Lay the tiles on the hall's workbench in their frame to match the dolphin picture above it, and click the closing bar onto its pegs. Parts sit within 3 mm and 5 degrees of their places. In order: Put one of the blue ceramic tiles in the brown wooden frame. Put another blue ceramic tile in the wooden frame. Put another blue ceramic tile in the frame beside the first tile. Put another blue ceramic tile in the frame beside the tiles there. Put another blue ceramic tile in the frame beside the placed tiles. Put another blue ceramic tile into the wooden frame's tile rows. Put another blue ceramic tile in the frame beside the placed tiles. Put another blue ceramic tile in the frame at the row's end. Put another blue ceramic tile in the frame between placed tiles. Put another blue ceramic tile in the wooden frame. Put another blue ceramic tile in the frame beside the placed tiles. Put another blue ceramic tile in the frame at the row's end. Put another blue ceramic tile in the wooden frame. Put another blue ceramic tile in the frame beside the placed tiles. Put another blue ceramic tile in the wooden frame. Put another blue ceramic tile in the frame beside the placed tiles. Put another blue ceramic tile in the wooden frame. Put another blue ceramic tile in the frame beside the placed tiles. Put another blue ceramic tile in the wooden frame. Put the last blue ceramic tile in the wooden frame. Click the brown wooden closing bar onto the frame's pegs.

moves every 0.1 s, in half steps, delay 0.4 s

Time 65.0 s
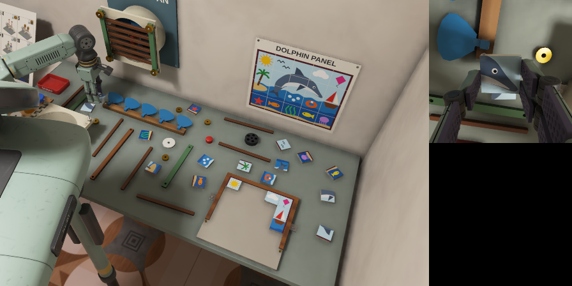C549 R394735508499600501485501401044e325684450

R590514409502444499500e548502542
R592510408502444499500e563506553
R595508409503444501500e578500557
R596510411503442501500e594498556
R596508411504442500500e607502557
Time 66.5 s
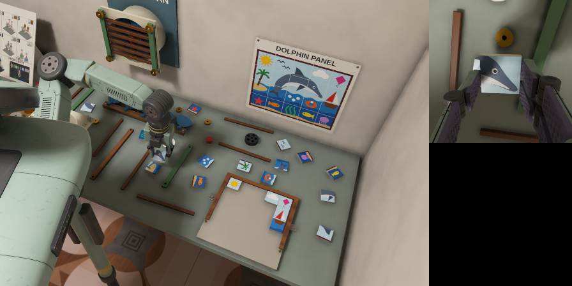C549 R460739440495600506598506483044e382682476

hold
hold
B500496496
B501490490
B503482483
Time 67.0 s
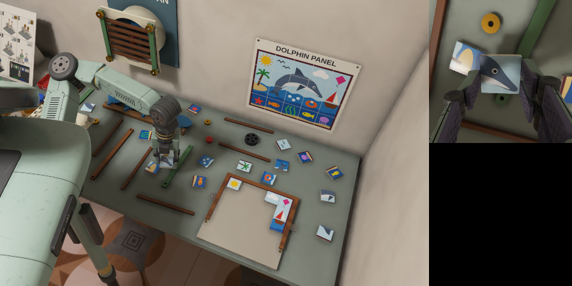C549 R465740436495600506600505495044e388682476

R504502500 B504476477
B504470470
B504465465
B505461461
B506459459
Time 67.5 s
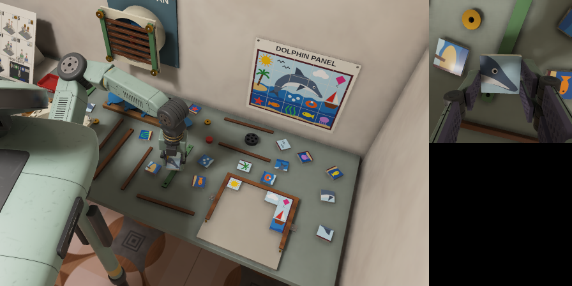C549 R473740434496600506600505492044e395682476

B506458457
B505458458
B505459459
B505462462
B505466465
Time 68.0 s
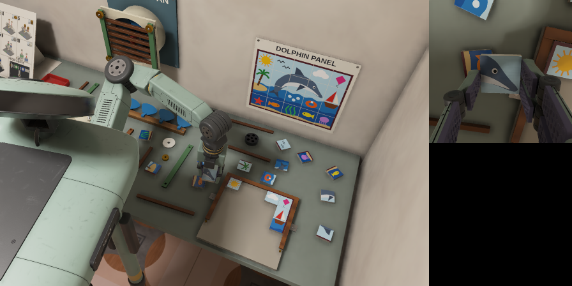C549 R504740422496600507598505479044e431682474

B504470470
B503476476
B502483483
B502490490
hold
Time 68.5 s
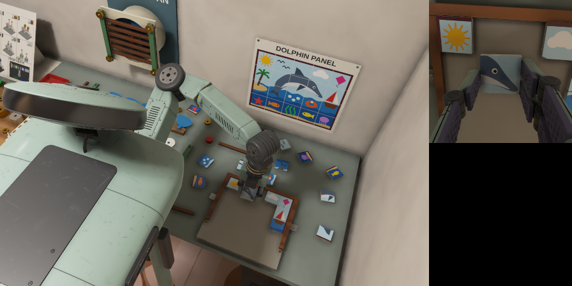C549 R535740406497600507594505465044e471682467

R498500501
hold
hold
hold
R500518500
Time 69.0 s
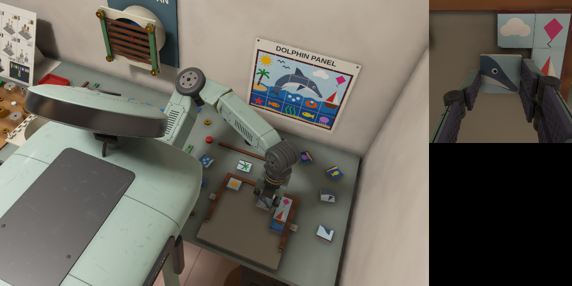C549 R545740399497600508592505461044e487682463

R500534500
R500536500
R500528500
R500518500
R501512502
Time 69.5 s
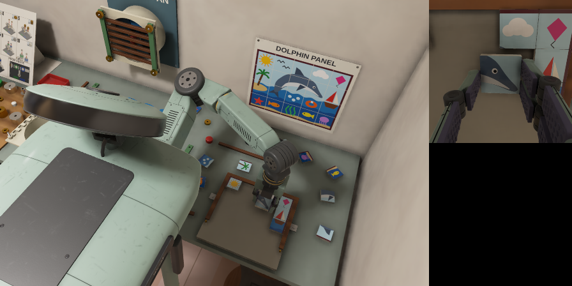C549 R544743399498600508592505461044e486682463

R502506505
R502504505
hold
hold
hold
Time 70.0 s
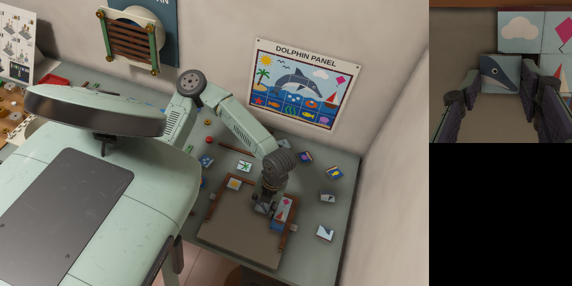C549 R544748400498600508592505461044e487685464

R501500502500500500510
hold
hold
hold
R497500499498500495500
R497498499493500485500
